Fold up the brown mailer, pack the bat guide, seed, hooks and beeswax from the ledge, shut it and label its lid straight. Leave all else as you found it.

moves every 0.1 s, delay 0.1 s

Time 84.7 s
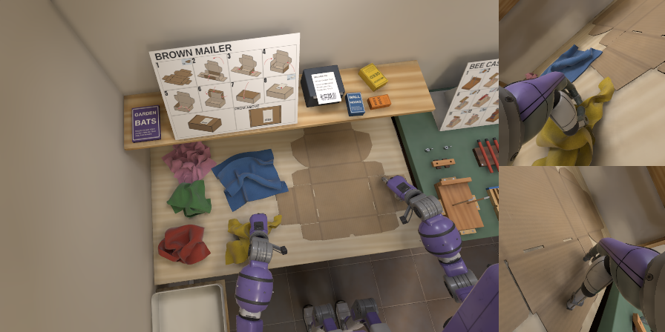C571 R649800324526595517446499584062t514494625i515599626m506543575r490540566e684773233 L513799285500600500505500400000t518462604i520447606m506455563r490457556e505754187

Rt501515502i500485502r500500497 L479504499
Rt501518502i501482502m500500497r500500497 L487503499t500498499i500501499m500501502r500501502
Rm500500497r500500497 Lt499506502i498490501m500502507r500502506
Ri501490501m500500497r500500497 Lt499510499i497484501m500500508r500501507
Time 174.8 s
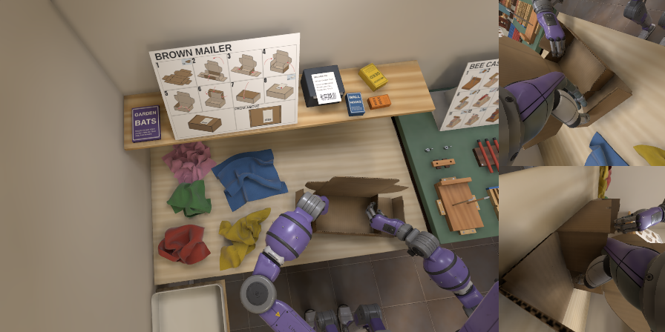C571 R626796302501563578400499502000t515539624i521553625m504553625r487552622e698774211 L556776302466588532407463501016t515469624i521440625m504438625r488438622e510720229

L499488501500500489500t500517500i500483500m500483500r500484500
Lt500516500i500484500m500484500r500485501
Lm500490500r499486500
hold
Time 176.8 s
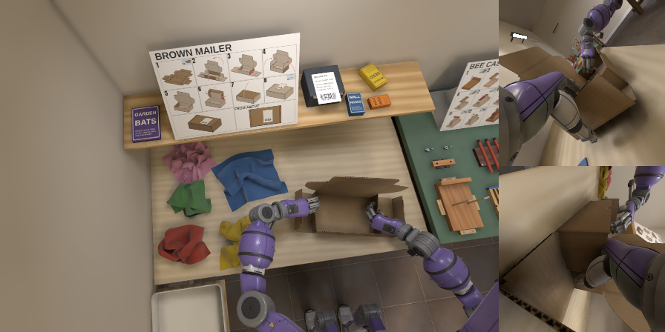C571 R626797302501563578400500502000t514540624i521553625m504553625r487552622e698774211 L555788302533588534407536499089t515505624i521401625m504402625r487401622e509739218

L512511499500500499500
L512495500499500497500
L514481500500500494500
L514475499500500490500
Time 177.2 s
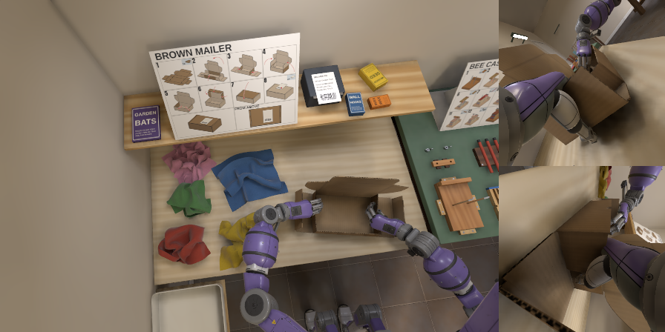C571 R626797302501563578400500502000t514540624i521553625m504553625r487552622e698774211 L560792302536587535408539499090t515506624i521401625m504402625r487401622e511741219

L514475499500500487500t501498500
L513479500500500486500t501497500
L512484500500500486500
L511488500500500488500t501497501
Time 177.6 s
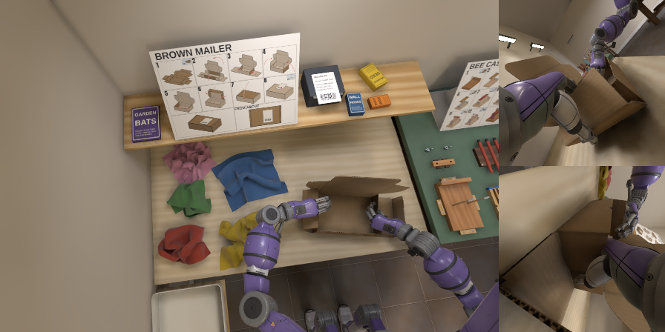C571 R627797302501563578400500502000t514540624i521553625m504553625r487551622e698774211 L565782302548581535414551499090t514507624i521401625m504402625r487401622e511742217

L511491500500500492500t501495501i500501500
L508495500500500495500t501495501i500507500m500506500r500506500e500501501
Lt501497501i500512500m500512500r500511500
L499502501i500512500m500512500r500511500
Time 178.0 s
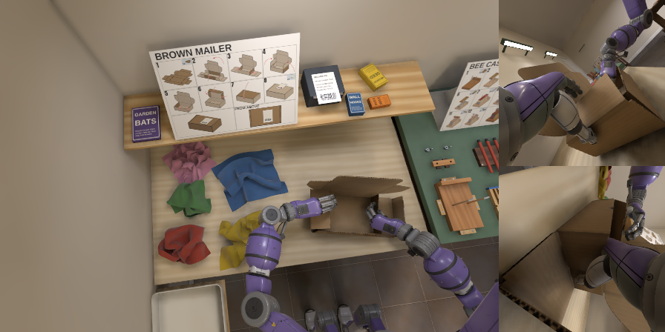C571 R627797302501563578400499502000t514540624i520553626m504553625r487551622e698774211 L570777301560572535423564499088t514506624i521404625m504403625r487402622e512744217

L498503501i500512500m500512500r500512500
L498503501t501492501i500501500m500499500r500505500
L498502501t501480502i499505500m500500499
L498503501500500499500t501464500i499512499m500503499e504505500
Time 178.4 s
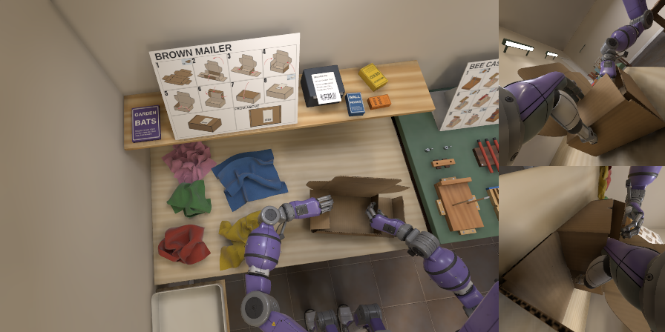C571 R627797302501563578400499502000t514540624i520553626m504553625r487551622e698774211 L570777301560572535424564499075t515507624i521417625m504416625r487415622e512744217

L498503501t502459498i499521498m500508499e505507499
L498503501t502468496i500514498e504506500
L498503501t503472491i500520496m500519498r500505500
Rr501499500 L498503501t502483493i500515497m500518498r500510500
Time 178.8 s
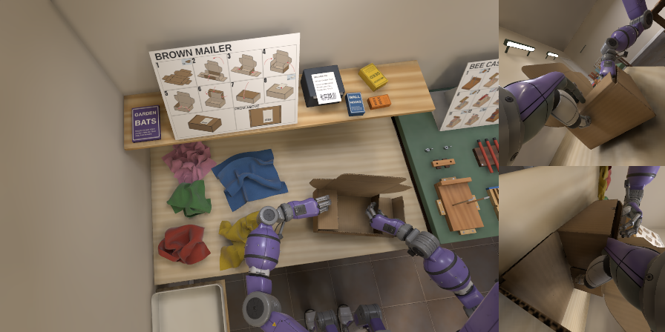C571 R627796302501563578400499502000t514540624i520553626m504553625r487550621e698774211 L569778302561571535424565499035t515475625i520430624m504420624r487416622e513746217

L499503501t501494497i500511498m500513499r500515500
L499502500t501502501i500506500m500504501r500517500
L498502500500500499500t501507502i500502501m500499502r500511500
L498503501500500502500t500501500i500499500m500499500r500501500
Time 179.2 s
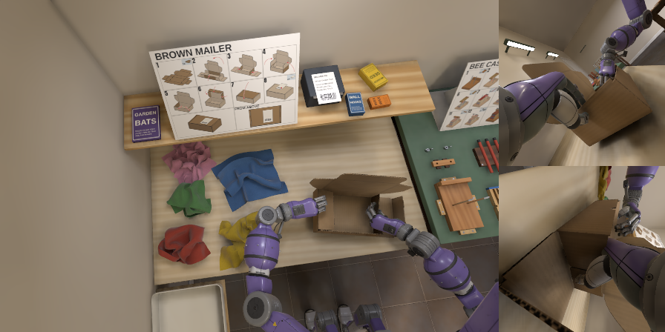C571 R627796302501563578400499502000t514540624i520553626m504553625r488550622e698774211 L568779302561571535424565499015t515468622i521439624m504437623r487431622e514747217

L499505501500500506500t500496499i500497500m500500499r500490500
L499503501500500507500t500495498i500497499m500499498r500489500
Lt500498499i500497500m500498499r500491500
Lt500500499i500496500m500497500r500495500
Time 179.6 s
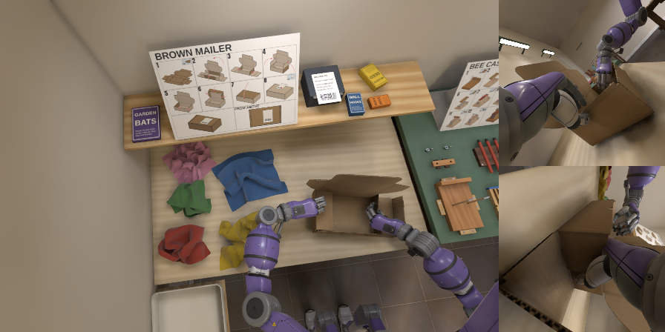C571 R626797302501563578400499502000t514540624i520553626m504553625r488551622e698774211 L567780302557574536421561499018t515470623i521438624m504437623r487429622e513746217

Lt500503500i500496500m500496500r500496500
Lt500511502i500490501m500491502r500494500
L500501501500500501500t500515502i500490501m500491502r500497500
L500503501500500505500t500511502i500492501m500492502r500500499
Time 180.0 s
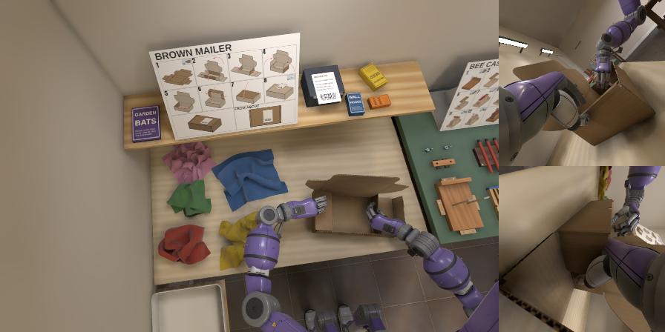C571 R626797302501563578400500502000t514540624i520553626m504553625r488552622e698774211 L567780302556575535420560499026t515473623i521432624m504431623r487421622e513745217

L501504501499500510500m500497501r500503500
L504505500499500514500t501502500i500498500m500497500
L506506500500500516500t501499500i500500501m500500501r500504500
L505506500500500515500r500501500
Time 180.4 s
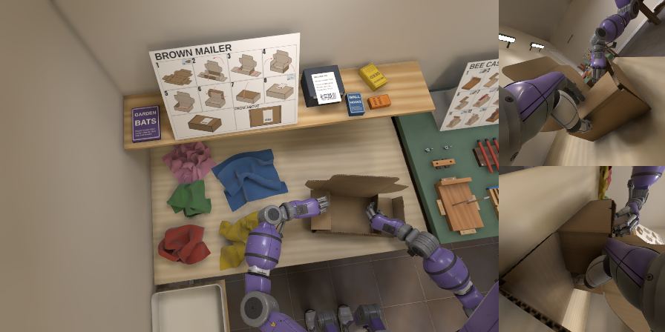C571 R626797302501563578400500502000t514540624i520553626m504553625r488552622e698774211 L567782302545582535413549499046t515484624i521424625m504424625r487421622e511743217

L505505501500500515500t500492500i500503500m500502500r500506500
L506505501500500514500t501486498i500507499m500504499e497486507
L506505501500500514500t501481496i500509498m500505498
L505505501500500514500t501487498i500507499m500503499
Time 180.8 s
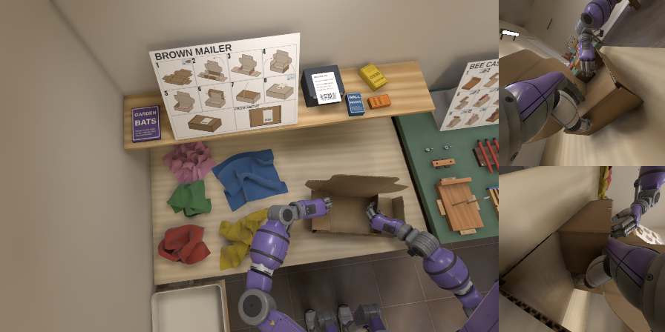C571 R626797302501563578400500502000t514540624i520553626m504553625r488552622e698774211 L568784302528589535405531498042t515482624i521425626m504425625r487425622e510738219

L506506501499500513500t500494499m500503499r500504500
L507507501499500513500t500499500i500502500m500501500
L507508501500500513500t501496500i500502500
L505511501501501513500t501494499
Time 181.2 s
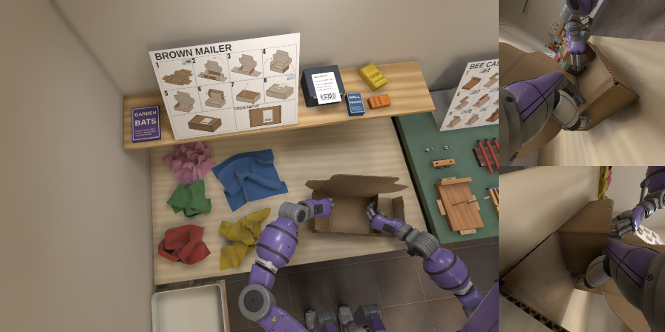C571 R626797302501563578400500502000t514540624i520553626m504553625r488552622e698774211 L569786302507594535400509498031t515476623i520430625m504430624r487431622e510733223

L503513501501501512500t500494500i501501500m500500501r500501500
L502516502501500512500t500493499
L500519502501500511500
L498521502501501509500
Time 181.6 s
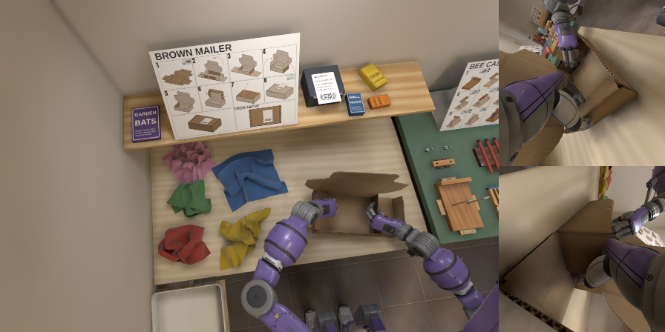C571 R627797302501563578400500502000t514540624i520553626m504553625r488552622e698774211 L571786302494593537400495498036t516480625i520430624m504429625r487432622e511731226

L495523502501501506500
L494525503501500505500t499488498
L492527503500500506500t499486498i501502502
L491528503499500507500t499485498i501502502m500501500
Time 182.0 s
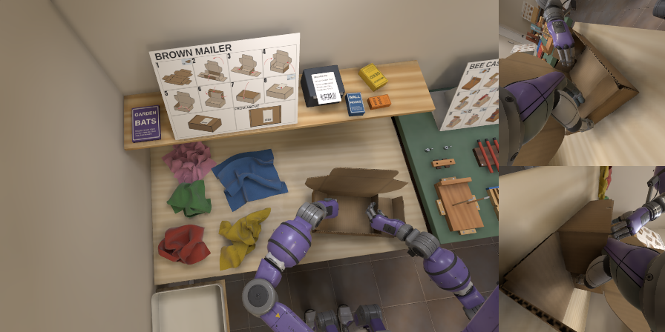C571 R627796302502563578400500502000t514540624i520553626m504553625r488552622e698774211 L572787302489590541401488499039t517483625i520430623m504429625r487432622e511730227

L490529504499499508500t499483497i501503501m500501499
R499502503500500500500 L499503504499500500500t499482497
L499502504
L501504504500500500500t499481496i501506500m500501500
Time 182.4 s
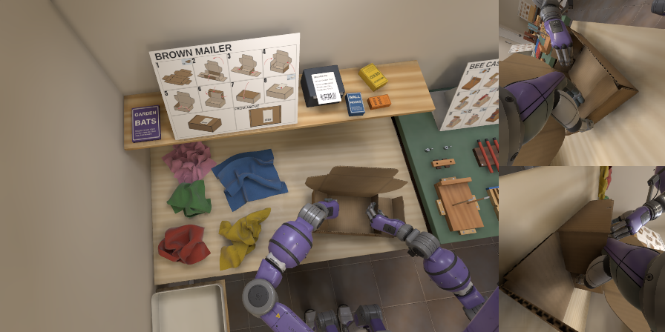C571 R627796302502563578400500502000t514540624i520553626m504553625r488552622e697774211 L571787302488590541401487499038t517482625i519429623m504431624r487432622e511730226

hold
Lt500481496i501509499m500502500
Lt500480495i501510499
L500504500499500501500
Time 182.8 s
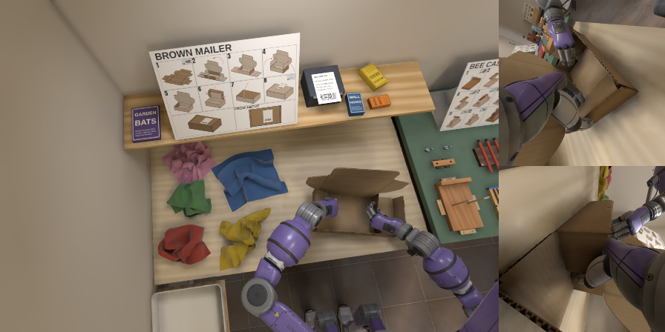C571 R626796302502563578400500502000t515540624i521553626m504553625r488551622e697774211 L572786303489590542401489499036t517480625i520427624m504432624r487432622e511731226

L499504500499500498500t499486497i501506500m500498500r500497500
L499503500498500495500t499496499i501500500m500494501r500493500
R502501500 L498502500497500493500t498503500i501497500m500491501r500491500
R503500500 L498500500497501493500t498504500i501496500
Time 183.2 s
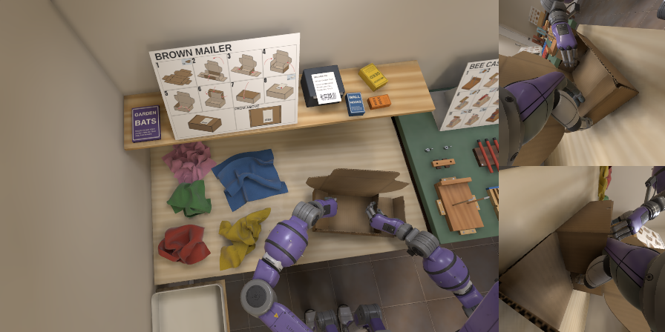C571 R626796302502563578400500502000t515540624i521553626m504553625r488551622e697774211 L571786303495591540400495499037t516480624i520427625m504429625r487428622e511731225

L498499500498501492500t499504500
R501500500 L498498500498500491500i501497501
L497499500497500492500
L497498500498500492500t500499500
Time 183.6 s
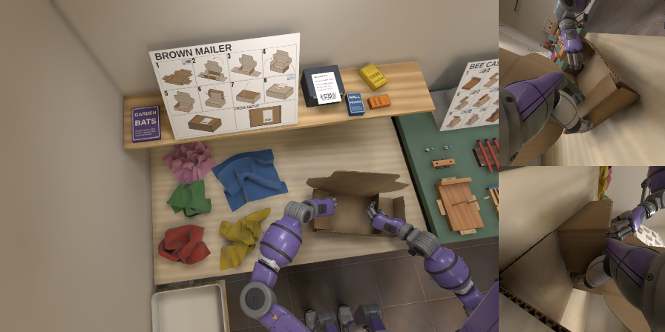C571 R627796302502563578400500502000t515540624i521553626m504553625r488552622e698774211 L571786303507593537400507500047t515484624i521422625m504423625r487423622e510733224

L498499500498500492500i500501500
L498498500498500492500
hold
Lt500498500i499502500
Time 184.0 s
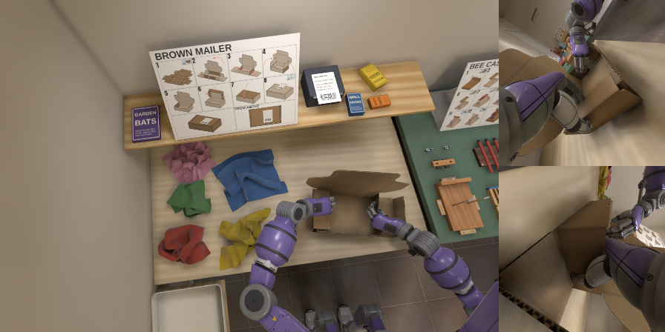C571 R627796302502563578400500502000t515540624i521553626m504553625r488552622e698774211 L570785303517592534402519500047t515485624i522422626m504423625r487423622e511736222

hold
Lt501497500
Li500502499
Lt501496500
hold
L501500500
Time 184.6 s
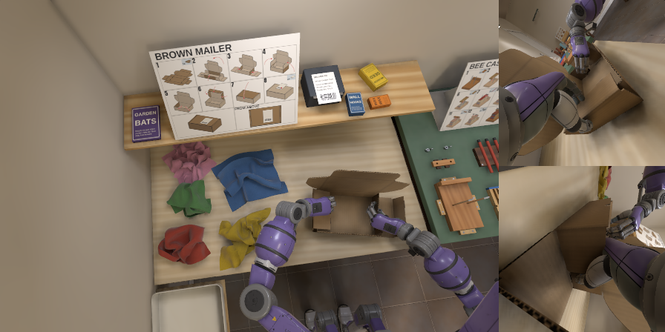C571 R627796302502563578400500502000t515540624i521553626m504553625r488552622e698774211 L570785303517592534402519500045t515484625i521424625m504423625r487423622e511736222

Li500501500
hold
hold
R501501500503500500500
R501500500505500499500
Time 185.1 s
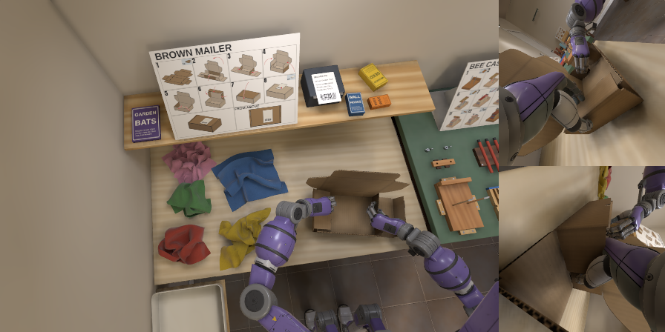C571 R627796302502563578400500502000t515540624i521553626m504553625r488552622e698774211 L570785303517592534402519500045t515483625i521424625m504423625r487423622e511736222

R501500500504500499500 Lt500497499
R501501500502500500500t504513495r500496498 L500501500i500500501r500501500
L502503500500500505500t500494499i500502500m500501500r500505500e500493504
L504506500500500511500t501490499i500505500m500502500
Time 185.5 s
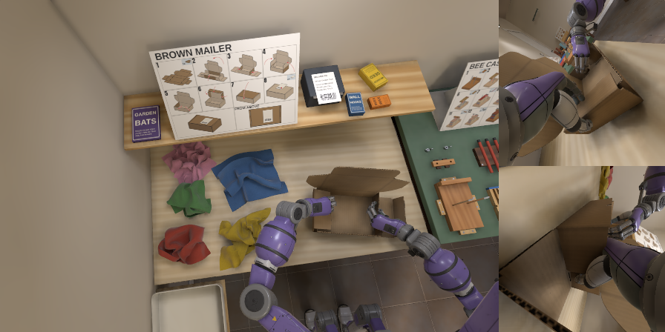C571 R627795302502559580400500502000t515540624i521553626m504553625r488552623e698774210 L570785303517592534402519500044t515483624i521424625m504423625r487423622e511736222

L505507500500500514500t501490499i500506499m500503500
R500502499 L505508500500500514500t501489499i500507499m500503500r500502500
L504507500501500513500t501490499i500507499m500504500r500503500
L503508501502501511500t501490498i500508499m500504499r500504500
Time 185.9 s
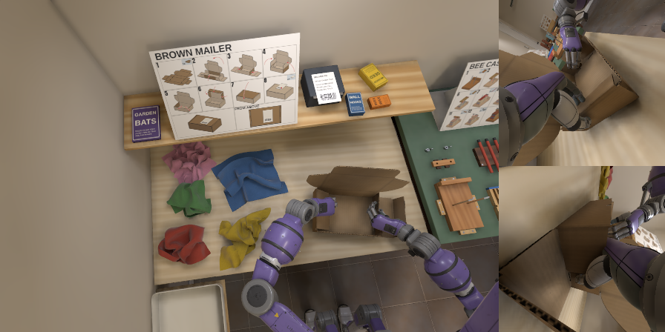C571 R628795302502559580400500502000t515540624i521553626m504553625r487552622e698774210 L571787303501594534400501499034t515476624i521427625m504426625r487428622e512732226

R500502500 L502508501502501510500t502489498i500507499m500505499r500504500
L502507501502500510500r500503500
L502505500t501493499i500502500r500503500
L501504500500500502500t501497500i500499501m500500501
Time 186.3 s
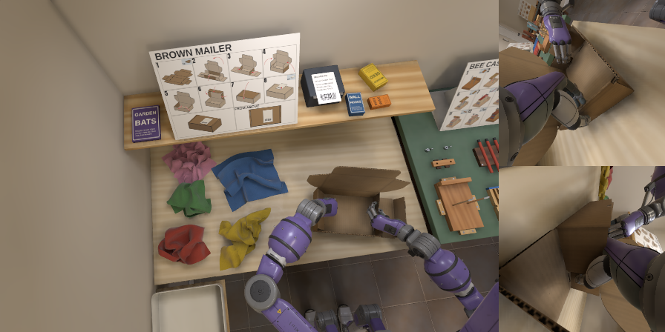C571 R627795302502559580400500502000t515540624i521553626m504553625r487551622e698774210 L571790303486592537401485500025t515472623i521433624m504431624r487433622e513730229

Lt501498500i500498501m500498501
Lt501499500i500498501
Rt502513496 Lt501498500i500499500
L500505501501501501500t501493498i500502499m500501499
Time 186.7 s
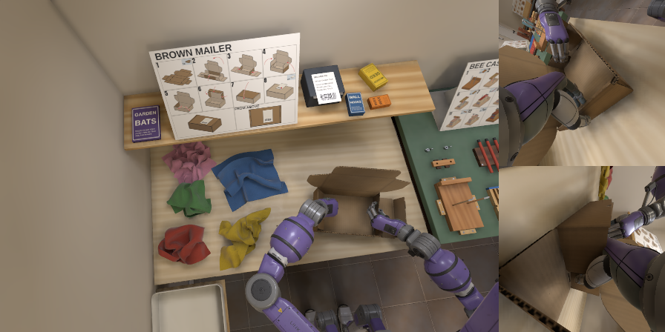C571 R627795302502559580400500502000t515540624i521553626m504553625r487551622e698774210 L572790303484591537401483500027t515474624i521432625m504431625r487434622e514730229

L499507501502501501500t501488497i500505498m500503499
L499508502502501501500t501486496i500506498
L499508502502502501500t502481494i500509498m500504499
L499508502501501502500t503477493i500511498m500504499
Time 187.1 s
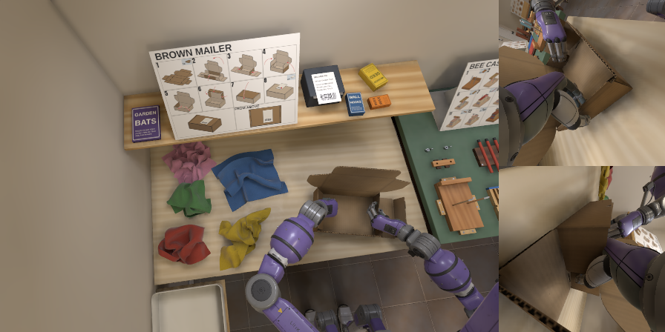C571 R627795302502559580400500502000t515540624i521553626m504553625r487551622e698774210 L571791304483590539402482500025t515472623i521433624m504432624r487435622e514731229

L498508501500500503500t503476492i500512498m500505499
L498509501500500503500t503476492i499513497m500504499r500502500
L498510501t504475491i499515496m500505499
L497509501499501497500t504475490i499515495m500506498r500503500
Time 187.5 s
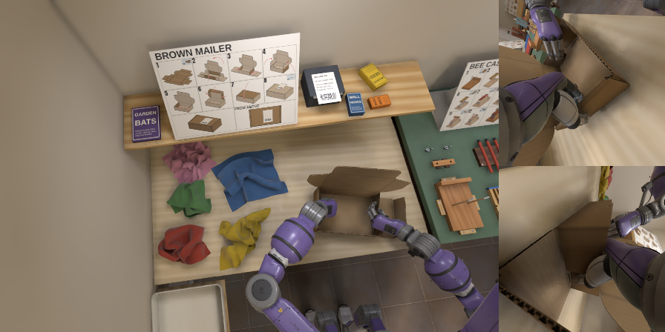C571 R627795302502559581400500502000t515540624i521553626m504553625r487551622e698774210 L571792304481589541402479501018t515468623i521435624m504436623r487435622e514731229

L496509502499502493500t504473489i500515495r500503500
L495509502499503490500t505473489i500515495m501506498
L495508503499503490500
L497508502500501493500t505474489i499517494m500507498r500501500
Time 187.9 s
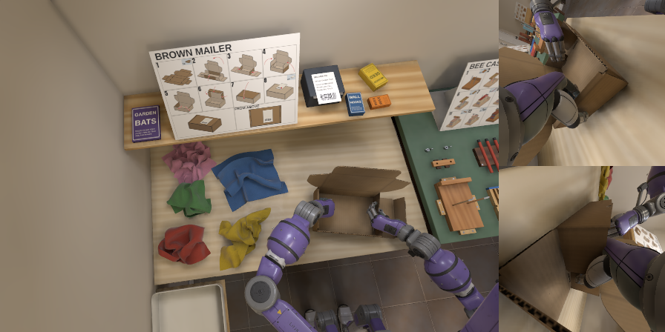C571 R628795302502559580400500502000t515540624i521553626m504553625r487551622e698774210 L570794304490591541401487503010t514464622i521438624m504439623r487438622e513733227

Lt505474488i499518493m500508497r500502500
L499510501499500500500
L500513502t506474488m500508497r501507497
L500514501
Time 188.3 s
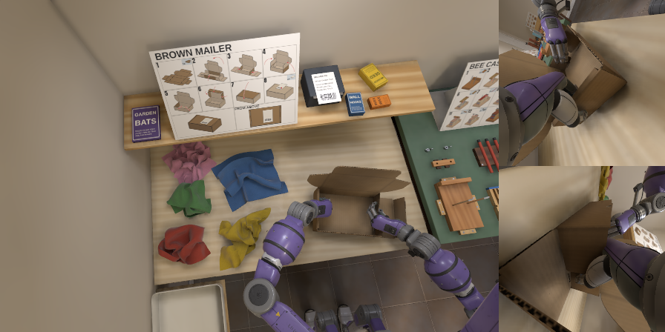C571 R628795302502559581400500502000t515540624i521553626m504553625r487551622e698774210 L569794305495591541400493504006t514461621i521441623m504440623r487439622e513734226

L500515501t505474487i499513495m500504499r501504498
L500517501
L500518501
L500518501
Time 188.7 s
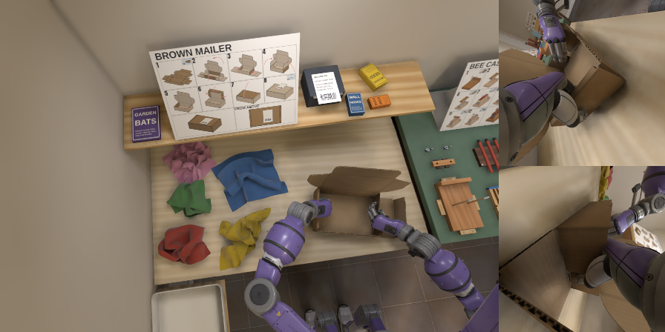C571 R628795302502559581400500502000t515540624i521553626m504553625r487551622e698774210 L569795305495591542400493504004t513461621i520443622m504442622r488442620e513735226

hold
hold
L500513501t506476490i501511497m500503500r500502500e503501503
L500512502500500500500t505480492i501508498m500501500r500501500
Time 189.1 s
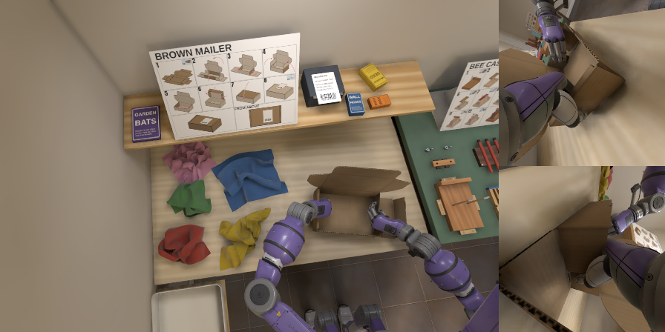C571 R628795302502559581400500502000t515540624i521553626m504553625r487551622e698774210 L569796305496591542400493504004t513461621i520443622m504442622r488442620e513735226

L500511502505501499500t505483494i500506498
L500510502510501497500t504485495i499505498m501500500
L500508502513500496500t504487496i500504499m500499501r500501500
L499506502515500495500t503488496i500504499
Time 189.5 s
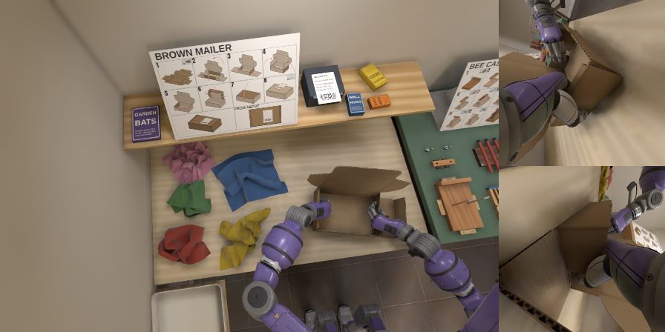C571 R628795302502559580400500502000t515540624i521553626m504553625r487551622e698774210 L569797306498586551400495504005t513461622i520442623m504441623r488441621e512736224

L499504502516500495500t503489496i500504499
L500503502515500496500t503491497i500504499
L500502502515500496500t503489497i500506499m500504499
L499502502515500496500r500504499
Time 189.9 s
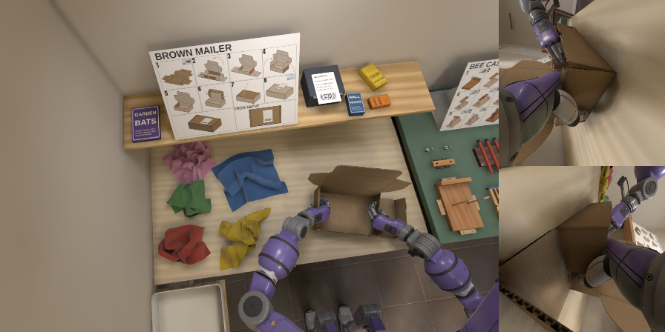C571 R628795302502559580400500502000t515540624i521553626m504553625r487551622e698774210 L569797307503573568400501504006t515462622i521442623m504440624r488440622e509740216

Rt501513495 L498506501510500497500t500488496r500503499
L497511501t497487495
L497514501t499487496m500502500
L498516500
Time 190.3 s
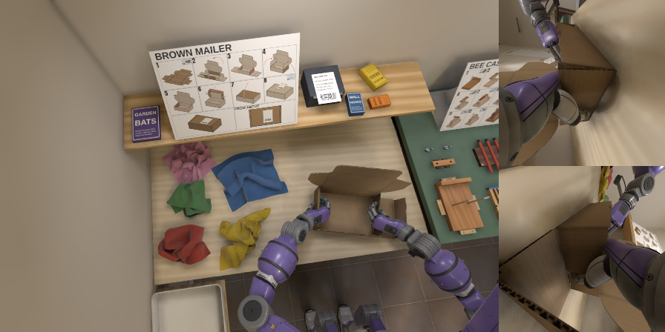C571 R628795302502559581400500503000t515540624i521553626m504553625r487551622e698774210 L570796307505568573400503503005t518462623i521443624m504441624r488440622e509742213

L498518500
L497519500504501498500r500502499
L497520499
R499502502500500500500 L498502502499500499500
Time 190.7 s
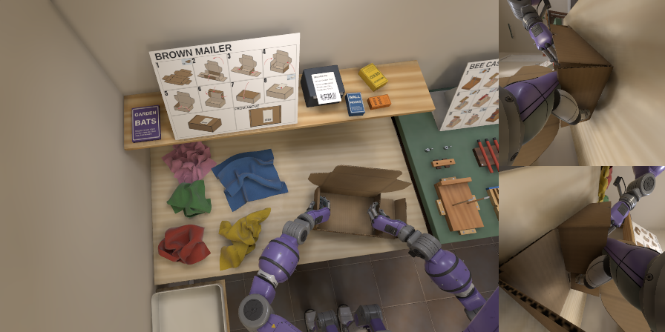C571 R628795302502559581400500503000t515539624i521553626m504553625r487551622e698774210 L570796308503564577400495508005t519461623i521442624m504441625r487441621e509741214

R498502503 L498503502498499498500
Li499509497m501504498
Lt499488495
hold
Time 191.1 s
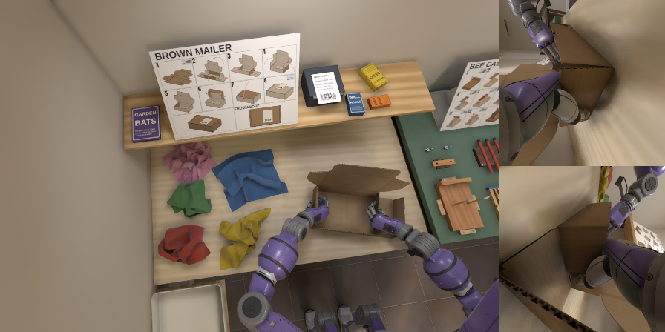C571 R627795302503560580400500503000t515539624i521553626m504553625r487551622e698774210 L568796309501567574400495506005t518461623i521441624m504441625r487441621e509740215

hold
Lt500486495i500506498m500503499
L499502500502501501500
R499501504501498500500 L497502500501500501500
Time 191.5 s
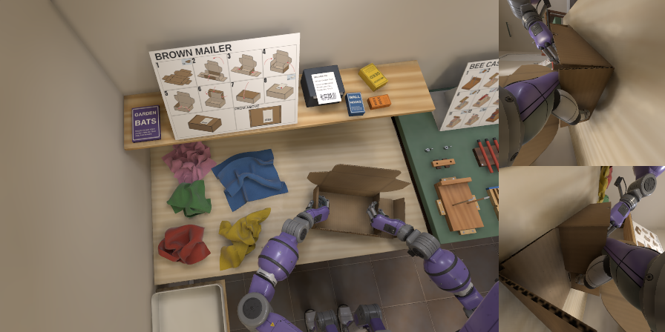C571 R627795302502560580400500503000t515539624i521553626m504553625r487551622e698774210 L569796309502566575400496507005t518462623i521442624m504441624r487441621e509741215

R497501509501496500500 L495502500501497500500t501486495
R494501513500494500500 L493502500502495499500i500507498
R492501515500492500500 L491502500502493499500e495496496
R492501517501492500500 L490502499501493500500
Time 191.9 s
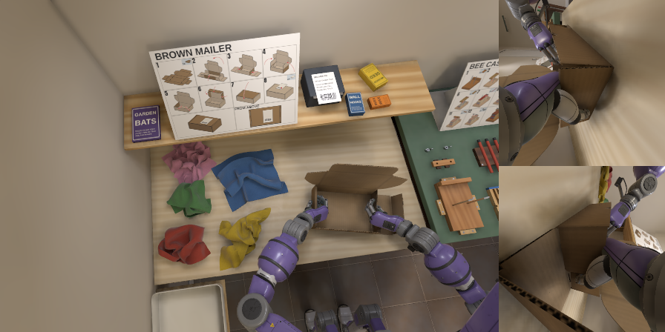C571 R625795306497560580400500497000t515539624i521553626m504553625r487551622e699772214 L567796309497566575400495501005t518461623i521441625m504441625r487441621e508740214

R492501518501492500500 L490502499501492500500
R491501517501491500500 L490502499501492499500
R491501516501492500500 L491502499501493499500
R492501514500493501500 L492502500502494500500
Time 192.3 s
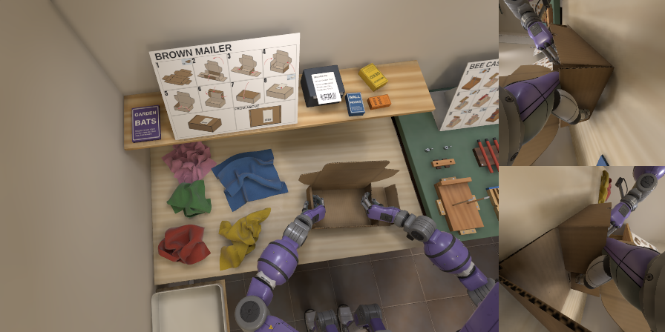C571 R622795312489560579401501486000t515539624i521553626m504553625r487551622e700768225 L563796309489567574401494491005t518461623i521441625m504441625r487441621e507740213

R493501511500494501500 L493503500502495500500
R496501508 L495506500502497500500
L497509500503499500500
L498510500
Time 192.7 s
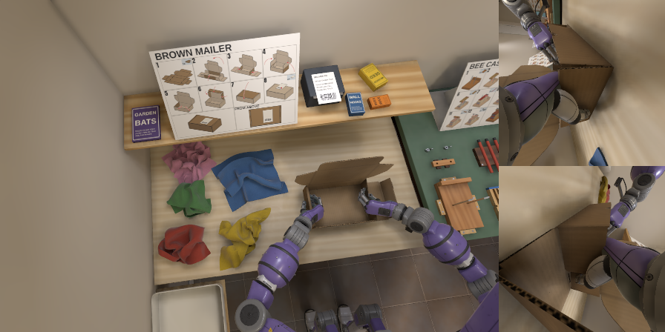C571 R619795317483560578402500478000t515540624i521553626m504553625r487551622e699764231 L561796309483566574402495483005t518461623i521441625m504441625r487441621e507742210

hold
Lt499487495i499508497
hold
Rt500511496i500493497r500499499
R500499501t500504499i500497499m500499500r500499500
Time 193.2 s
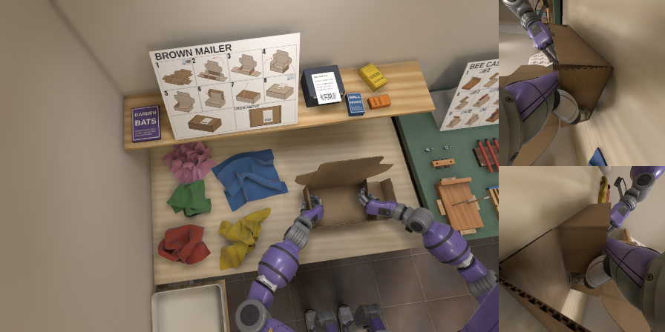C571 R619795317483560578402500478000t515539624i521553626m504553625r487551622e699764231 L561796308484566573402495482005t518462623i521442625m504441624r487441621e507742210

R500498501t500499500i500501500m500501500r500501500
R499496501t500499500r500501500
R499493501t500501500r500500499
R500483499t500500499m500501500r500501500
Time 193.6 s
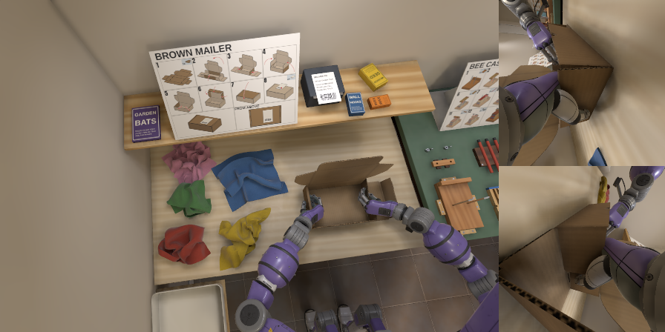C571 R619794316483560578402500478001t515538625i521555626m504554625r487552622e699764231 L561796308484566573402495483005t518462623i520442625m504441624r487441621e507742210

R501471496500500500500t500497500i500503500m500503500r500503500
R502468496494502499500t500490499i500510499m500510500r500511500
R503472497487504498500t500487500i500513500m500512500r500514500
R503475498484506498500t500491500i500510500m500510500
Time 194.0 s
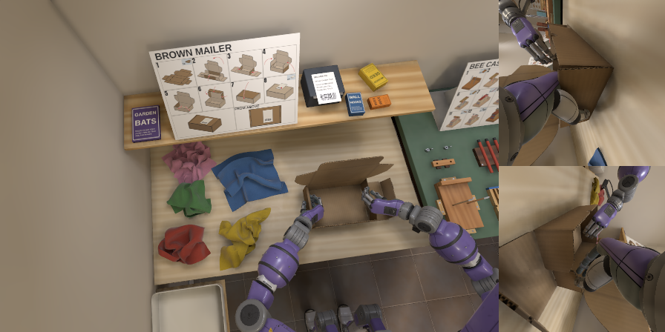C571 R620784315484562577402500479008t515534624i521558625m504557625r487556622e701762233 L561796308484566573402495483005t518462623i520442625m504441624r487442621e507742210

R503477499483507498500t500496500r500506500
R508480500483506498500i500501500
R514485501483504498500
R528491504483503499500
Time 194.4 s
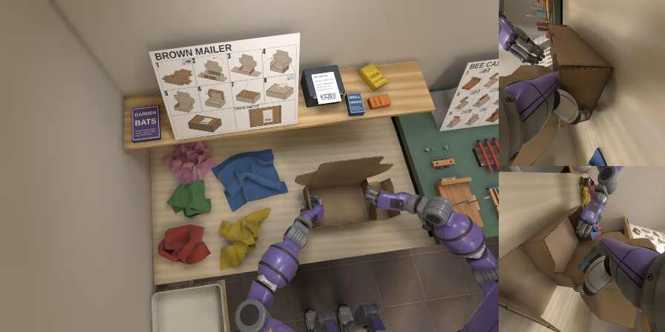C571 R622775313492579561401499488026t515526624i521568625m504567625r487567622e699757241 L561796308484566573402495483005t518462623i520442625m504441624r487442621e507742210

R540499507483501501500
R547508508482500502500
R544514508483499501500t500501500
R529511506489500501500
